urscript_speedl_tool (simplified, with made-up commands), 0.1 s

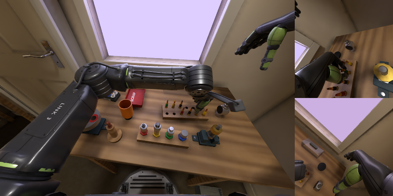R 357 148 337, 0 100 0, 0 0 100, 96, tips 15 -12 123, 21 106 124, 4 106 125, -13 107 122, -28 104 102. L 229 352 268, 0 100 -1, -80 -1 -61, 1, tips 14 -35 124, 16 -58 126, 7 -44 71, -9 -40 62, -21 -39 57. Camera 412, 0 72 70, 100 0 0

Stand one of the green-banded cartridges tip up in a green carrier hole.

right: speedl(in_tool([0.000, 0.000, 0.000, 0.00, 0.00, 0.00]), a=5)
right: rq_move(0)
right: set_thumb([0.000, 0.000, 0.000])
right: set_index([0.000, 0.000, 0.000])
right: set_middle([0.000, 0.000, 0.000])
right: set_ring([0.000, 0.000, 0.000])
right: set_little([0.000, 0.000, 0.000])
left: speedl(in_tool([0.001, -0.001, -0.163, 0.00, 0.00, 0.00]), a=5)
left: rq_move(255)
left: set_thumb([0.000, 0.000, 0.000])
left: set_index([0.000, 0.000, 0.000])
left: set_middle([0.000, 0.000, 0.000])
left: set_ring([0.000, 0.000, 0.000])
left: set_little([0.000, 0.000, 0.000])
